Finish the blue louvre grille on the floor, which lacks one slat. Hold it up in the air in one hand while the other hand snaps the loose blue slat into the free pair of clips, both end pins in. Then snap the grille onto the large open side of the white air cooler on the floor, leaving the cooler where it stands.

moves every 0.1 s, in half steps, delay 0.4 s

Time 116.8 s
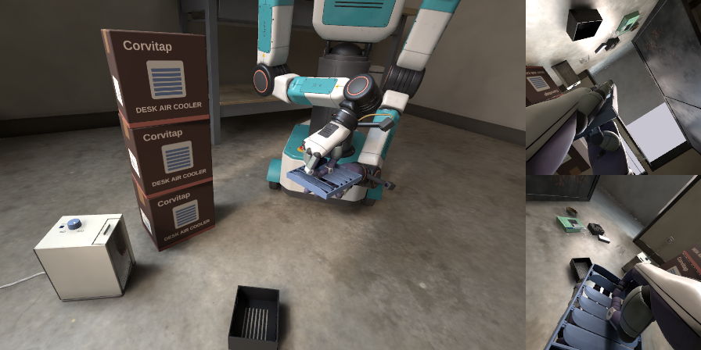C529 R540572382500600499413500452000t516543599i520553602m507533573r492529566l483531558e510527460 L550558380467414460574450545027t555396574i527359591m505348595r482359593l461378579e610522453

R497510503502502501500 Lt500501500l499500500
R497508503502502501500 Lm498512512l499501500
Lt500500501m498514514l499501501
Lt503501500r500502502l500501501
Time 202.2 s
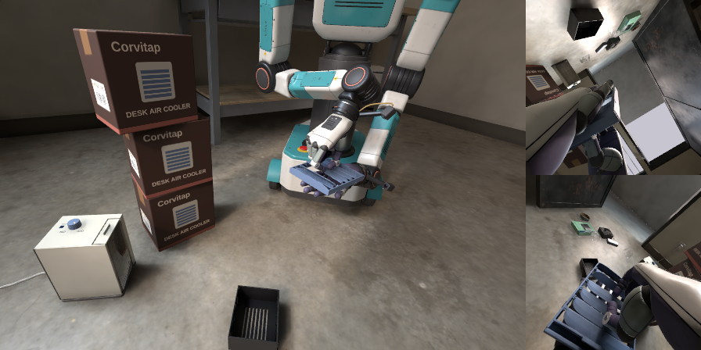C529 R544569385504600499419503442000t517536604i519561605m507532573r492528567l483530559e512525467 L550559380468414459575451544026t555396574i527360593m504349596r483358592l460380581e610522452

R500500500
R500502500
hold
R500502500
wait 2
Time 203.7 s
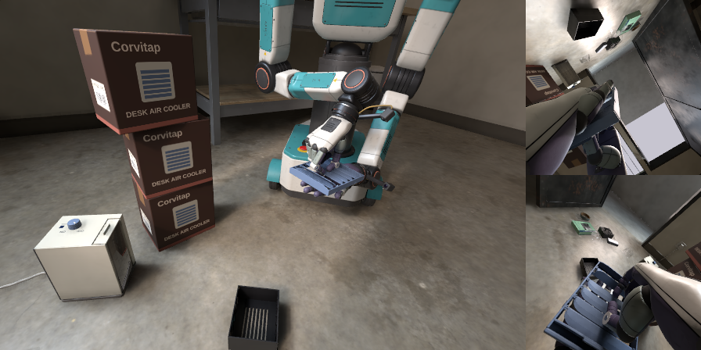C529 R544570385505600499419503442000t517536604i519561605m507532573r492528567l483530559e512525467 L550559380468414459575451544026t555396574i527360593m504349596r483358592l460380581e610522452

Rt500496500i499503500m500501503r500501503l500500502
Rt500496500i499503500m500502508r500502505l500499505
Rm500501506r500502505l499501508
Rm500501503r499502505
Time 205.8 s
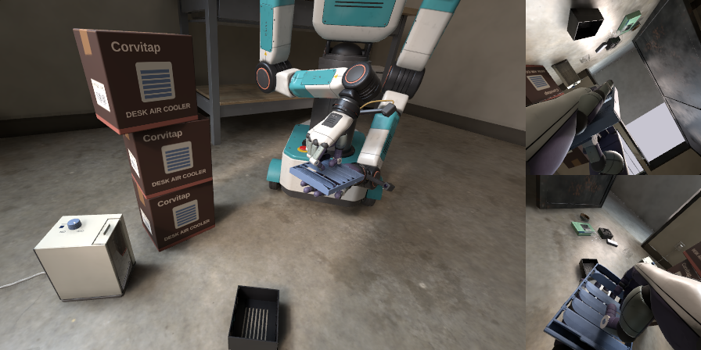C529 R544567385504600499419503442005t518531604i518565605m507536587r491531578l482532570e512525467 L550559380468414459575451544026t555396574i527360593m504349596r483358592l460380581e610522452

R500474500494488510500
R499482502491484513500
R499488502491484513500
R499490502491486513500
R499490502492488512500
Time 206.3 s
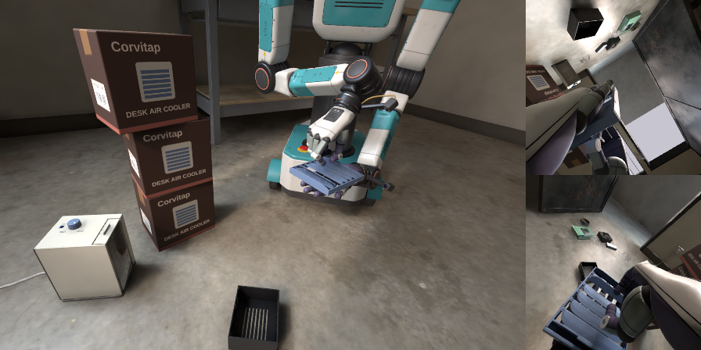C529 R544564385501600497421499439005t518531604i518565605m507536587r491531578l482532570e511525466 L550559380468414459575451544026t555396574i527360593m504349596r483358592l460380581e610522452

R502492501495490509500
R500496500
hold
hold
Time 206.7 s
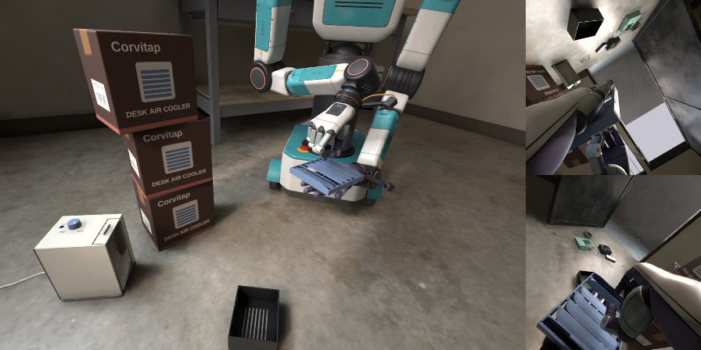C529 R543561385491599489430486430005t518531604i518565605m507536587r491531578l482532570e506525467 L550559380468414459575451544026t555396574i527360593m504349596r483358592l460380581e610522452

hold
Rt504501501i500503501m500500501
Rt524513503i498520508m498510516r499503504l500501502
Rt542530496i500547505m496547536r496523530l497507514
Rt543547484i507565490m499586527r493570538l487536531
Rt524554472i505551482m504597499r492596515l480568522
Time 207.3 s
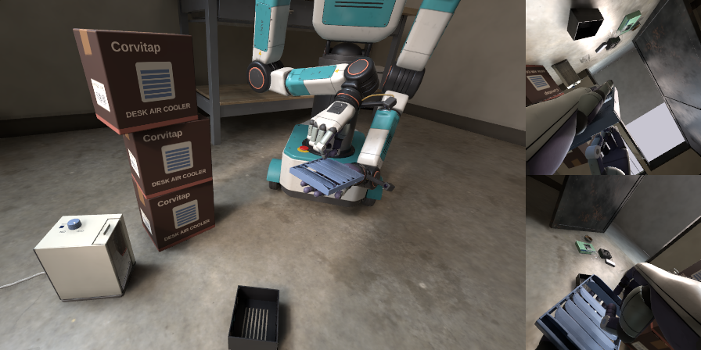C529 R543560385489599488431484429005t518531604i518565605m507536587r491531578l482532570e506525467 L550559380468414459575451544026t555396574i527360593m504349596r483358592l460380581e610522452

Rt499547471i508526485m499566482r495586486l482575499
Rt487530480i505511490m499529482
Rt489513491i502501499m497507494r500514489l497521487
Rt496495504i495480517m498484510r500497503l499504497
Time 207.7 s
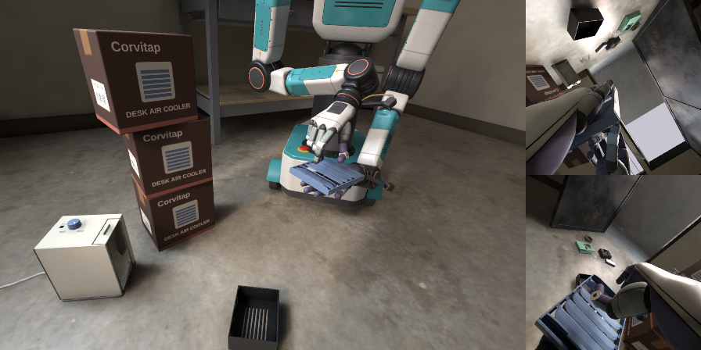C529 R543560385489599488431484429022t558556603i519610611m506577622r488554608l479541587e506525467 L550559380468414459575451544026t555396574i527360593m504349596r483358592l460380581e610522452

Rt494479512i491448528m499439519r502462521l501483511
Rt485464513i492424522m501409499r505416510l509449514
Rt472455503i497433507m502415473r507407483l517427494
Rt472464494i501458497m501449464r507432463l517437474
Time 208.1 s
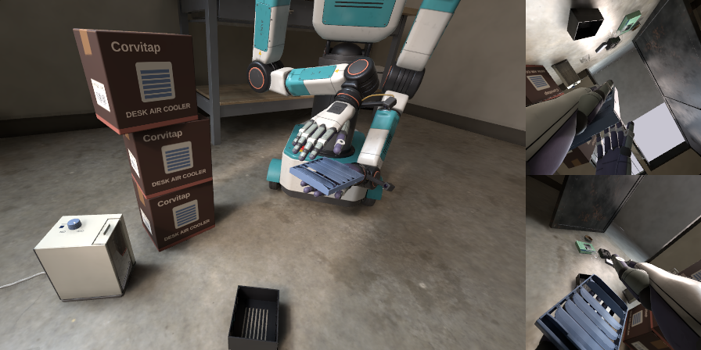C529 R543560385489599488431484429023t558603574i526638594m505643604r483638596l461615587e506525467 L550559380468414459575451544026t555396574i527360593m504349596r483358592l460380581e610522452

Rt480475494i501485497m501481476r504471468l515467470
Ri500496499l507492485
Rr501498494l502497493
R500506500t498498499i500497499
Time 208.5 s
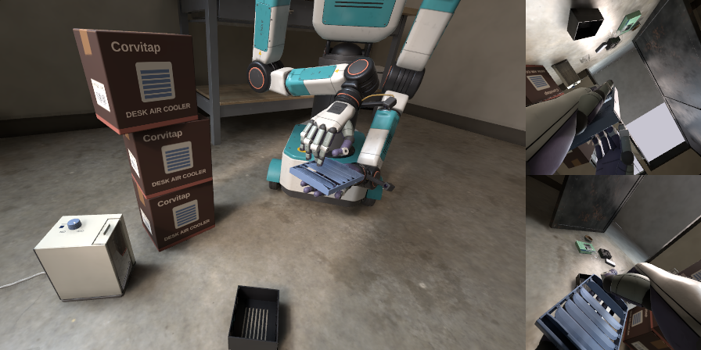C529 R543560385489599488431484429000t542571587i516566623m505555611r487561612l465566602e506525467 L550559380468414459575451544026t555396574i527360593m504349596r483358592l460380581e610522452

R500520500500498500500
R499526502i500499500
R499522502
R500514500e494500495
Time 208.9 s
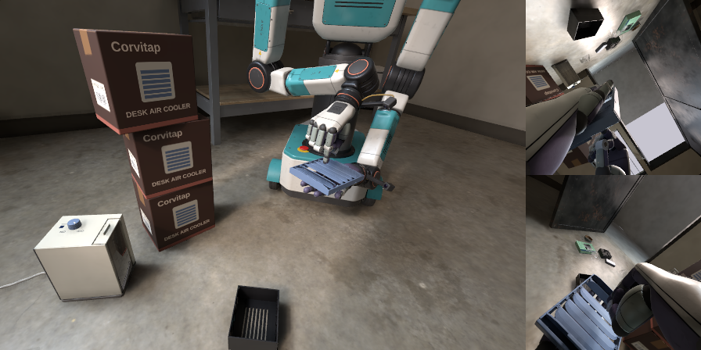C529 R543560385489599488431484429000t523546581i518551619m506536587r491532580l480534573e506525467 L550559380468414459575451544026t555396574i527360593m504349596r483358592l460380581e610522452

hold
hold
hold
hold
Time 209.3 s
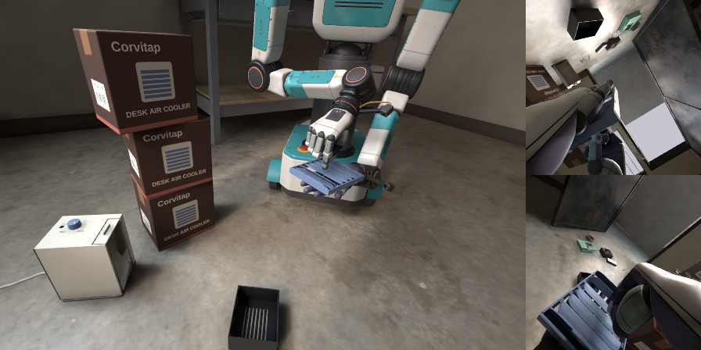C529 R543565385489599488432484428000t522545580i518550619m506536587r492532578l481532571e505525467 L550559380468414459575451544026t555396574i527360593m504349596r483358592l460380581e610522452

hold
hold
R500498500
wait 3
R500500500
R500502500
R500504500
hold
hold
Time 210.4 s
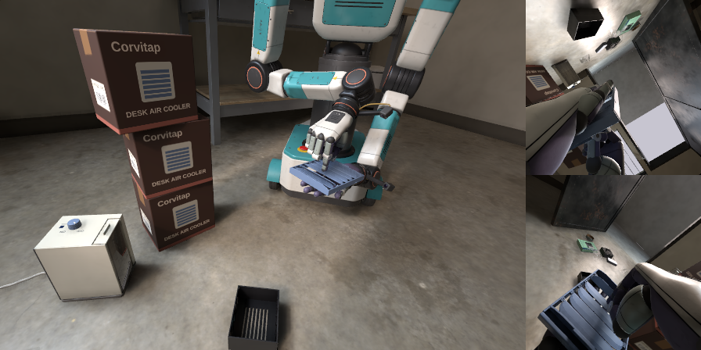C529 R543566385490599488432484428000t522545580i518550619m506536587r492532578l481532571e504525466 L550559380468414459575451544026t555396574i527360593m504349596r483358592l460380581e610522452

R500500500
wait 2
R502500501
R502504501
R502510501
R500514503
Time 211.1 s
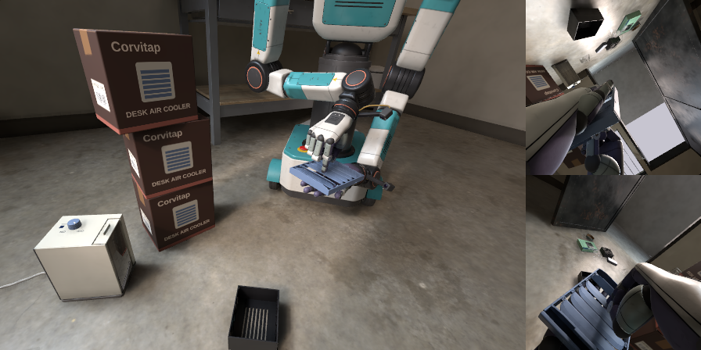C529 R543567385490599488432484428000t522545580i518550619m506536587r492532578l481532571e504525466 L550559380468414459575451544026t555396574i527360593m504349596r483358592l460380581e610522452

R500514503
R500512503 Lr499503504
R502510504 Lr499504505
R500510506
